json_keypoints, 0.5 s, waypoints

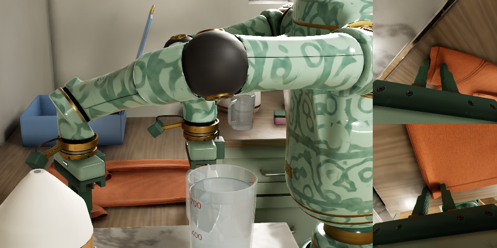R 366 136 14, 0 -2 -100, 3 -100 2, 25. L 588 204 13, 3 -4 -100, 54 -84 5, 25. Base. Camera 449 1076 460, -6 -95 -31, -100 6 0
{"right": {"points": [366.8, 138.0, 134.0, 365.7, 157.8, 13.6, 367.0, 113.3, 14.5]}, "left": {"points": [584.5, 209.3, 133.1, 600.4, 185.0, 14.5, 576.2, 222.9, 12.1]}, "base": [0.0, 0.0, 0.000]}

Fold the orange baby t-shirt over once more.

{"right": {"points": [366.9, 133.5, 132.0, 365.6, 149.2, 11.7, 366.6, 113.8, 12.3]}, "left": {"points": [587.5, 204.6, 131.2, 599.6, 184.6, 12.1, 580.5, 215.1, 10.5]}}
